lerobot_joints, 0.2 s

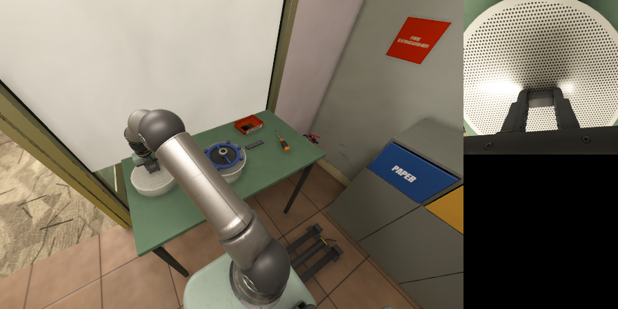R joints -17 50 -1 77 1 52 16, 641 178 63, 0 0 -100, -1 -100 0, 29. Torso joints 511. Base. Camera 1 110 722, 59 -34 -73, -50 -86 0
{"j1.pos": -17.2, "j2.pos": 50.3, "j3.pos": -1.2, "j4.pos": 77.0, "j5.pos": 1.1, "j6.pos": 52.5, "j7.pos": 16.2, "grip.pos": 27, "t1.pos": 511.0, "forward.pos": 0.0, "left.pos": 0.0, "turn_left.pos": 0.0}

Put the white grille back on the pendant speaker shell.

{"j1.pos": -17.2, "j2.pos": 50.3, "j3.pos": -1.2, "j4.pos": 77.0, "j5.pos": 1.1, "j6.pos": 52.5, "j7.pos": 16.2, "grip.pos": 18, "t1.pos": 511.0, "forward.pos": 0.0, "left.pos": -0.1, "turn_left.pos": 0.0}
